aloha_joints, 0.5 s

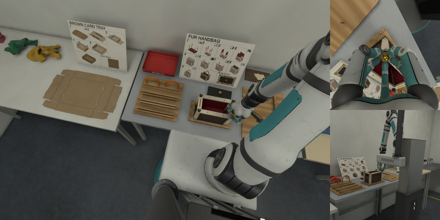R joints 17 26 138 0 16 -106, 385 -101 154, 0 0 -100, 3 100 0, 28, tips 0 -22 147, 21 -6 147, 13 17 146, -12 17 147, -20 -6 146. Torso joints 874. Base. Camera -1 200 938, 38 9 -92, 24 -97 0
[0.302, 0.454, 2.405, -0.004, 0.286, -1.845, 0.17, 0.000, -0.022, 0.147, 0.021, -0.006, 0.147, 0.013, 0.017, 0.146, -0.012, 0.017, 0.147, -0.020, -0.006, 0.146, 0.874, 0.000, 0.000, 0.000]

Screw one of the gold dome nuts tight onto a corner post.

[0.305, 0.453, 2.408, 0.005, 0.281, -2.483, 0.17, 0.000, -0.022, 0.147, 0.020, -0.006, 0.147, 0.013, 0.018, 0.146, -0.013, 0.018, 0.147, -0.021, -0.007, 0.146, 0.874, 0.000, 0.000, 0.000]
